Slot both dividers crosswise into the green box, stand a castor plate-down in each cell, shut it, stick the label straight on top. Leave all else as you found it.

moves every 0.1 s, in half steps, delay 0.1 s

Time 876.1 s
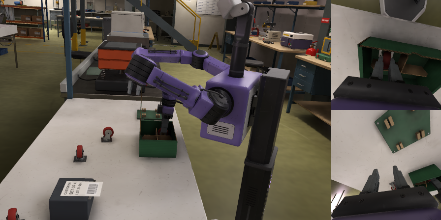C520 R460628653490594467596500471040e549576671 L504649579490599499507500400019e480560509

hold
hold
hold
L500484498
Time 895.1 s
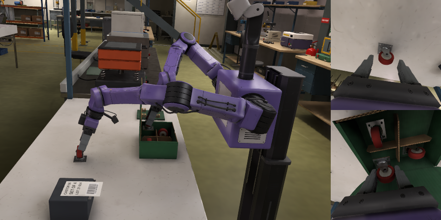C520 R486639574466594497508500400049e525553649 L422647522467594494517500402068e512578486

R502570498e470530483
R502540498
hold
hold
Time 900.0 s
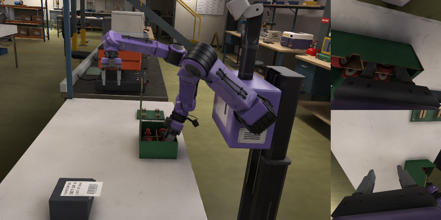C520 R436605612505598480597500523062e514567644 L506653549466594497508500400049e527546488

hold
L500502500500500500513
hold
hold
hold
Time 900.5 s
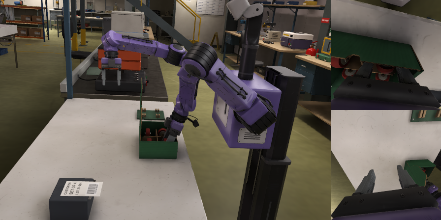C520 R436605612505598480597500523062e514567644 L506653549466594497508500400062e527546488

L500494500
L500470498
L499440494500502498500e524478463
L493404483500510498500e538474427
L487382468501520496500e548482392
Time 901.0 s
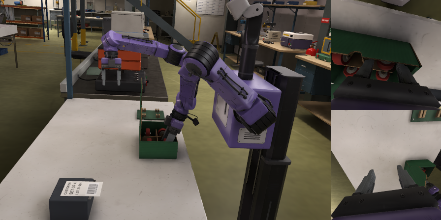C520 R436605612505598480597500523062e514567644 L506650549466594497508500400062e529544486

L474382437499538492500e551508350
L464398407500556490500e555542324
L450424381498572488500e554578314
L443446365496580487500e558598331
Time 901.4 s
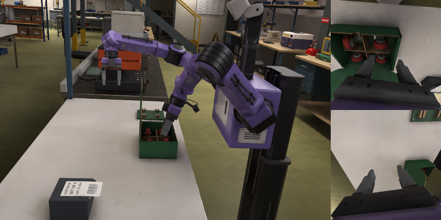C520 R436605612505598480597500523062e514567644 L503631541469595503491500400062e536544465

L431456361494582487500e554600365
L423456364493580491500
L413446375493578493500
L403434387493574495500
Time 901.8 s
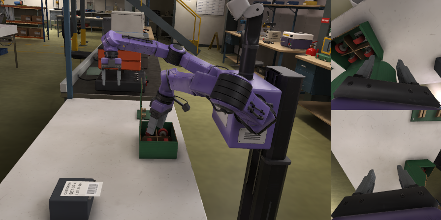C520 R436605612505598480597500523062e514567644 L493622519479597513448501414062e545559440

L393420408494572497500
L386408429496570497500e459500528
L384400451498570500500e439490549
L388400466498566500500e431484566
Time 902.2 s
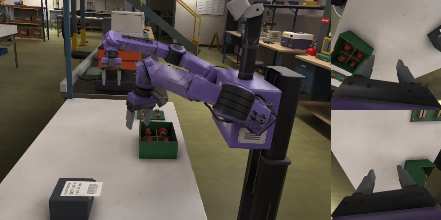C520 R436605612504598480597500523062e514567644 L476610503488598518418501442062e545563438

L404414478498554502500e434482570
L425432488500542502500
L454460495
L476480498500512502500
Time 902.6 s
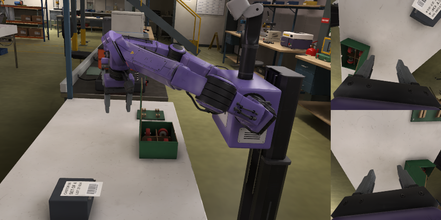C520 R436605612505598480597500523062e514567644 L460595499495598520404501472062e535560448

L492494499
hold
hold
hold
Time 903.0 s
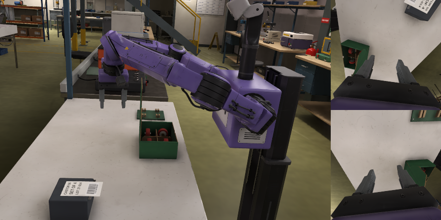C520 R436605612505598480597500523062e514567644 L457593498495598520403500477062e532560451

B496500497
B484500488
B467501476
R510494504 B453501465
R515490507 L515490507 B446502460
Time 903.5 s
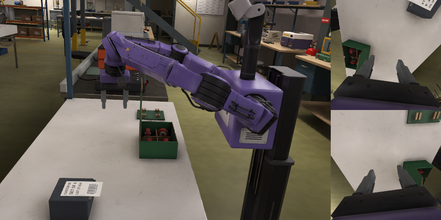C520 R442606616505598480598499520062e522567646 L459594502497598521402501480062e535560454

R514492504 B446502461
L500500500 B454501467
B469501479
hold
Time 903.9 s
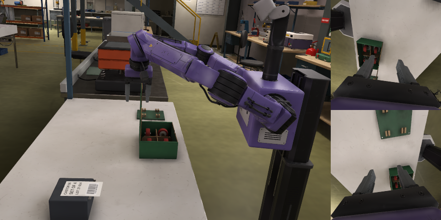C520 R471605632501598479599501510062e553567655 L477592517497598520401499490062e546560461

R490506496 L490506496
hold
R496502497
hold
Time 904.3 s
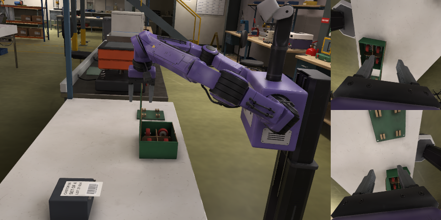C520 R476606635502598479600500508062e558567655 L479593520498598521400500492062e547560462

L506496499
hold
hold
hold
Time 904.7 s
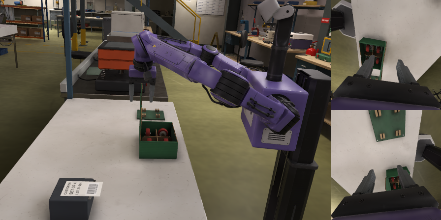C520 R477605635501598480600500508062e558567655 L480593520498598521400500492062e547560462

hold
hold
hold
hold
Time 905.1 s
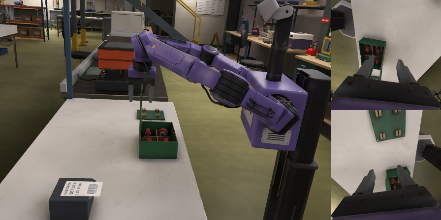C520 R477605635502598480600500508062e558567655 L480593520498598521400500492062e547560462

R498500473500500500474 L502528502500500500474
R497500445 L506554503
R495500406 L510572504
R493500381 L508570501
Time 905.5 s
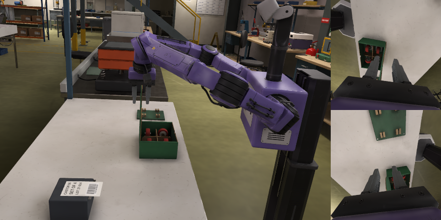C520 R477605632501598479600500508036e557566654 L480596520498598520400500492036e547561461

R491500369500498500500 L506548501
R493500369e473496441
R494500390
R495500416
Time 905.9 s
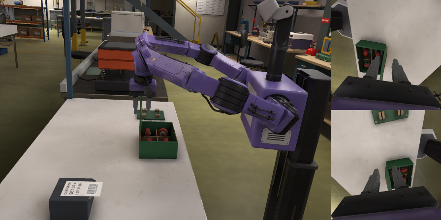C520 R475605612502598480600500508036e554564646 L481605520498598521400500492036e547564458

R498500451
hold
R499500492
hold
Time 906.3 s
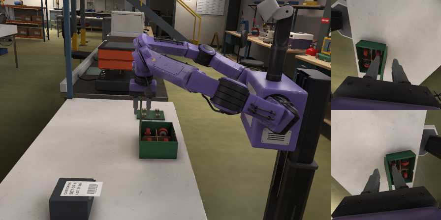C520 R474605601502598480600500508036e551565640 L481605520498598521400500492036e547564458

hold
hold
R501522496 L499522506
R501544494 L498544512e490522498
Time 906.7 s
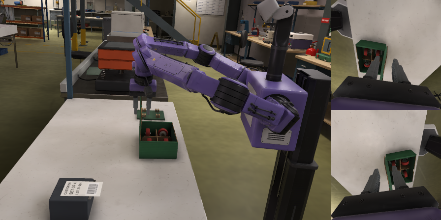C520 R474605601502598479600500508036e551565640 L481605520498598521400500492036e547564458

R502562490 L498562514
R500562488 L496564514
R500544490 L499546508
R501522494 L499524504
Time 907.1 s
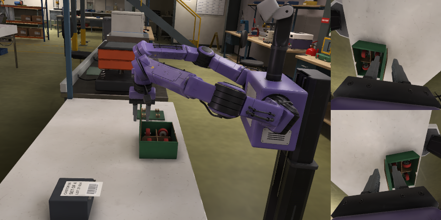C520 R474615599502598479600500508036e551567642 L480615523498598521400500492036e546568458

hold
hold
hold
hold
R500500500500500500464 L500500500500500500464
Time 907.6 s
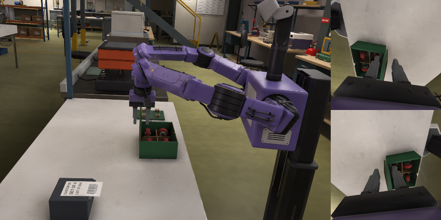C520 R474616599502598479600500508036e551568642 L481616523498598521400500492036e546569458

hold
hold
hold
hold
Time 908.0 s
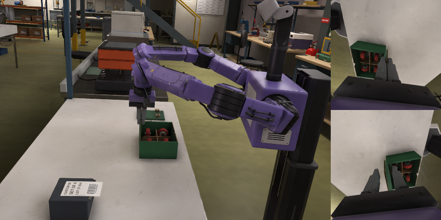C520 R474616599502598479600500508036e551568642 L481616523498598521400500492007e546569458

hold
hold
hold
hold
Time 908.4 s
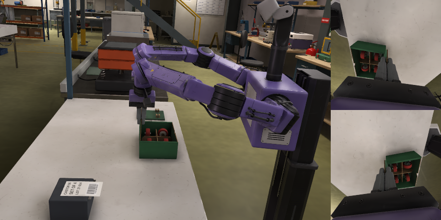C520 R474616599502598479600500509006e551568642 L481616523498598521400500492006e546569458

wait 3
R502500500500504500500 L504500501500494500500
R506500499500512500500 L508500501500486500500
R514500498500530500500 L514500502500470500500
R523500498500548500500e523482536 L521500505500454500500
R529500495500566500500 L529500511500434500500
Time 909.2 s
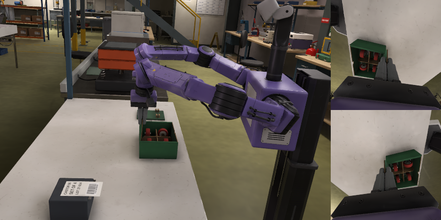C520 R475616599500598479600500499006e552567644 L482616523496598520402500482006e546568457

R536500492498580500500 L534500516500418500500e522474487
R539500484498590498500 L535498522500408498500e521468495
R540500478498596498500 L534498526502404498500
R537500474498596498500 L529498531502404500500
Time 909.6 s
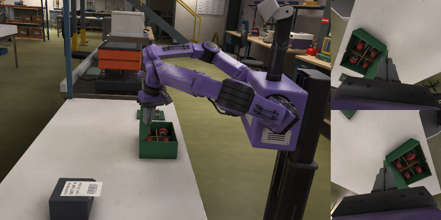C520 R481616598491598482590500456006e557562650 L487616525488598516419499441006e550564454

R531500469500596500500e529444486 L527498535502404500500
R530500464500596502500e524444476 L522500538502406502500
R528502462497594506500 L522502542501408506500e504444551
R530506464494588513500 L522506540502414514500e508446550
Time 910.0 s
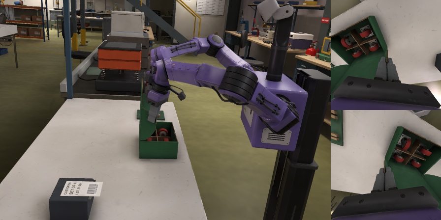C520 R486616593482598489554501416006e562553649 L491616530480598508461500408006e552556458

R533512469492578523500 L526512539504422523500
R536520475490562535500 L533520532504438535500
R541528482488546547500 L538528526503456547500
R542534491489528553500 L542534519499474555500e532448538
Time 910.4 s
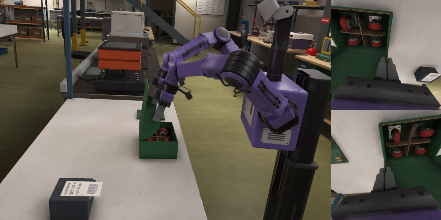C520 R491618588465594496514501401006e568543644 L496618536465594498503499400006e555547466

R539538496491514555500 L541540513499488557500e528456541
R536540500492504551500e557442434 L537540508498496552500e519466546
R530536501493500543500 L530538505499500544500
R524528500495498532500 L522530504499502534500
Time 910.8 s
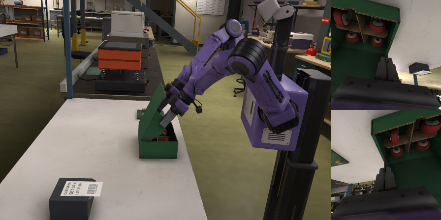C520 R497624588438578497504499400006e579531637 L502624538439579493512501401006e560539472

hold
R505506497
R500502498
hold
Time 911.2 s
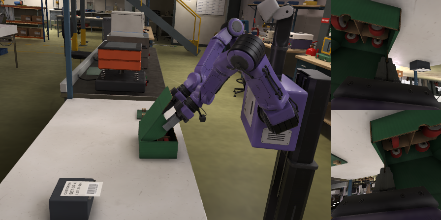C520 R500627588430571495505498400003e581530634 L504627538430571494511502401006e560536478

hold
L500502500500500500527
hold
hold
L498500500
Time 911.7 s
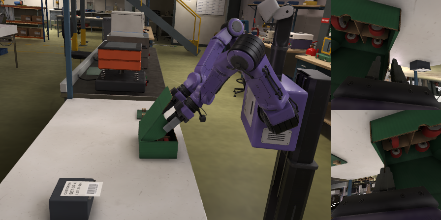C520 R500627588430571495506498400003e581530634 L504627538430571494511502401033e560536478

L500498500
L514484500500498498500
L535464499503496492500
L554450494516488474500e544490440
L563444488530480452500e544512402
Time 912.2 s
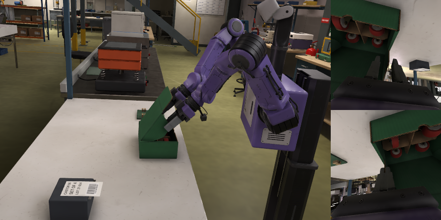C520 R500627588430571494506498400003e581530634 L506625538431572493512502401033e562535477

L554454482547474435500e530544375
L538468478561472425500e517570369
L520482479573470423500e507594369
L507488481581468424500e506610377
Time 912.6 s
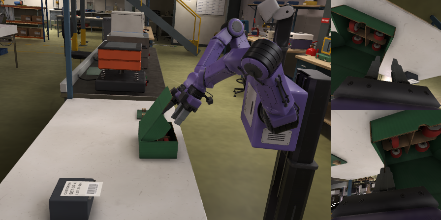C520 R500627588430571494506498400003e581530634 L515617536455589503527517405033e568539460

L499486484589468427500e510624386
L492478487594468434500e521628398
L485468492599468441500e531630408
L481460495604468448500
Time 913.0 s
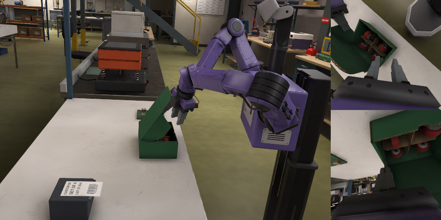C520 R500627588430571494506498400003e581530634 L516615533490590543555541427033e569558441

L474452498607470454500
L470444499609472463500
L465440502608474473500
L465440506602474480500
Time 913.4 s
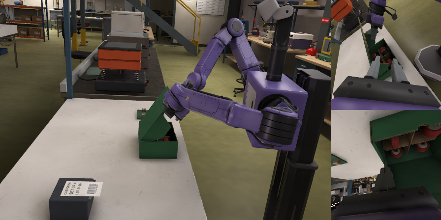C520 R500627588430571494505498400003e581530634 L513608532500552585578554467033e575577430

L466454521581478489500
L472468538556484493500
L481484556
L489494565
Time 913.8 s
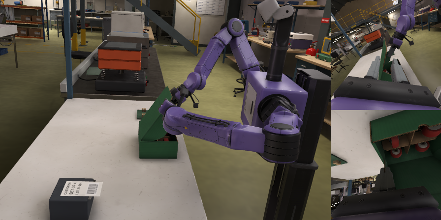C520 R500627588430571495505498400003e581530634 L507599535491506599585553505033e577586428

L494498552504500501500
L499500532502500500500
hold
hold
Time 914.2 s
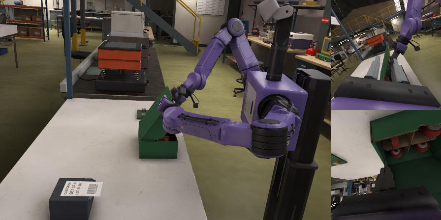C520 R500627588430571494506498400003e581530634 L506599543490501599585552508033e570584431

L500500500
hold
R498502500500500502540 L498500500500500500467
R498502500500500502540
